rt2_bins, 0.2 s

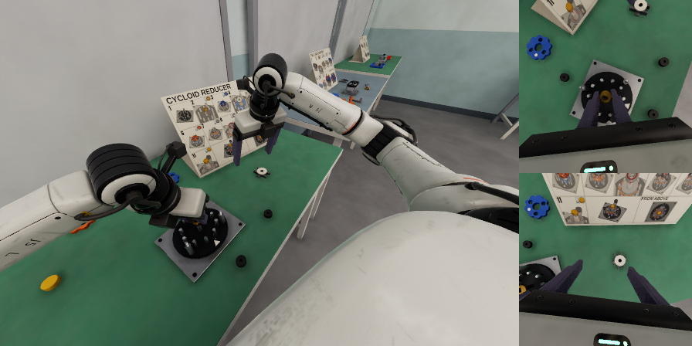R 516 -302 130, 30 -2 -95, -7 -100 0, 108. L 438 -68 75, 27 -24 -93, -67 -74 -1, 27. Base. Camera 137 -49 464, 60 -44 -67, -59 -81 0

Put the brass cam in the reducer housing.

0 128 128 128 128 128 128 40 128 128 124 128 128 128 224 128 128 128
